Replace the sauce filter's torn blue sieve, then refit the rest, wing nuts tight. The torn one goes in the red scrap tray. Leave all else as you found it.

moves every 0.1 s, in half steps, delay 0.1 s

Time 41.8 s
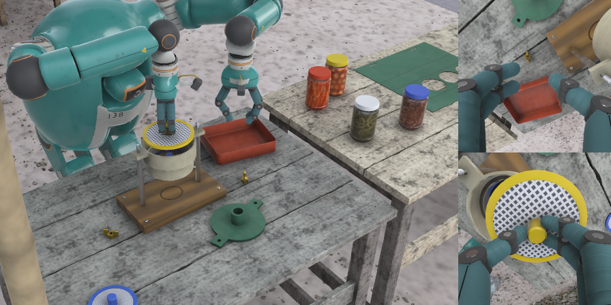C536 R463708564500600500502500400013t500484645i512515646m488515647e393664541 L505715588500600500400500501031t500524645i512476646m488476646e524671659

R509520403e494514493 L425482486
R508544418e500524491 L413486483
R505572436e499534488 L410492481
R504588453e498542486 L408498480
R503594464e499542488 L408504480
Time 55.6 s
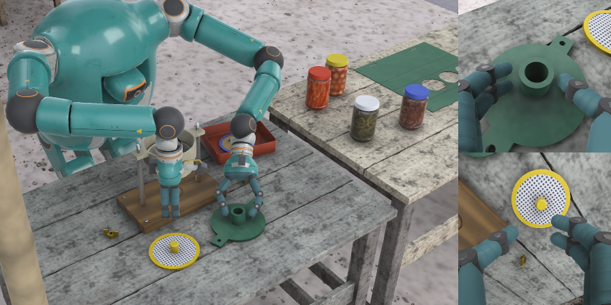C536 R466746532500600501501501400036t500473646i512526647m488526647e392682535 L507770559496558419400500505051t500535645i512467647m488467647e529723677

R501574492
R501548498
R500524500
R500508500
hold
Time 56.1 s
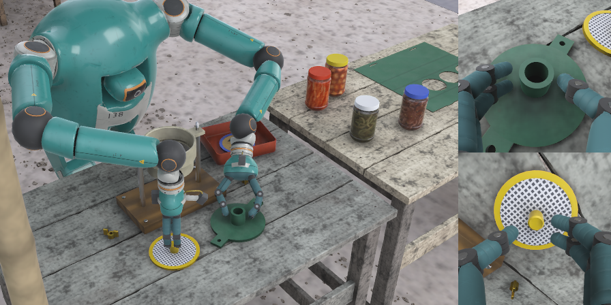C536 R467763530500600500501500400036t500473646i512526647m488526647e393691535 L507770559496558419400500505051t500535645i512467647m488467647e529723677

hold
hold
R499512502t500505500i500496500m500495500
R501524503t500506500i500495500m500494500
R501530503t500506500i500495500m500494500
R501528503t500506500i500495500m500494500
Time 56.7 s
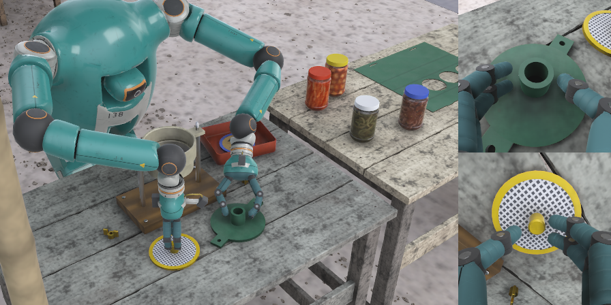C536 R467767530500600500501500400028t500477646i512523647m488522647e393692535 L507770559496558419400500505051t500535645i512467647m488467647e529723677

R500520500t500506500i500495500m500494500
R500512500t500506500i500495500m500494500e502498501
R500506500t500506500i500495500m500494500
R500502500t500503500i500495500m500497500
Ri500499499m500498499
